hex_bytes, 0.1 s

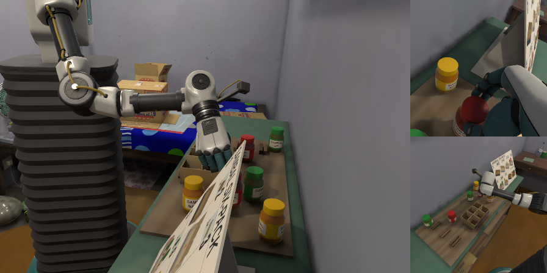R 74 334 639, 35 93 -5, -4 -4 -100, 37, tips 15 21 124, 24 73 125, 6 72 125, -10 40 61, -21 40 55. Base. Camera 450, 1 36 93, 100 -4 0

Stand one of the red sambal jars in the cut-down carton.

80B718774800800800C488008008008008008008008008008018067ED7FE8087EC800800800
